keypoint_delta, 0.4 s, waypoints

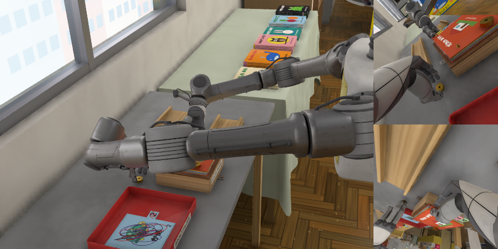R -52 749 1298, -33 -2 -94, 12 99 -6, 0, tips 18 44 132, 18 57 133, 7 48 68, -11 46 60. L -195 787 1156, 0 100 0, -36 0 -93, 33, tips 15 -26 134, 26 -75 136, 7 -75 135, -11 -43 71. Base. Camera 816, -3 47 88, 100 5 0

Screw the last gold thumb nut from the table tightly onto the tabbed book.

R500500500500499500500499500t508532482i505476487m500499500r500499501 L501514501505499514493499485t502492500i500510500m500508500r500500500 B500500500
